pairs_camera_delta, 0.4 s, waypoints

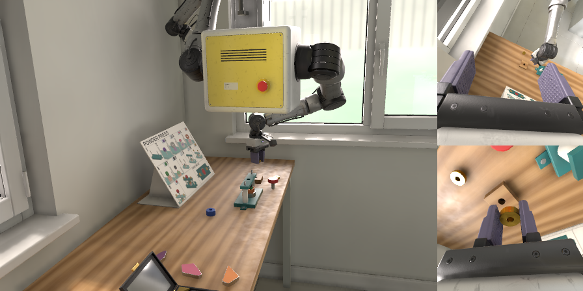R 174 62 1746, 5 97 26, -68 22 -70, 27. L -56 -466 1846, 84 51 15, 2 25 -97, 94. Base. Camera 620, -4 -97 -25

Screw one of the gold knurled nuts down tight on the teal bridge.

R: position x=-29 y=+12 z=-85 rotation rx=-1.7 ry=-20.9 rz=-5.5 grip=-9 | L: position x=+0 y=+0 z=+0 | base forward=+0 left=+0 turn_left=+0.0
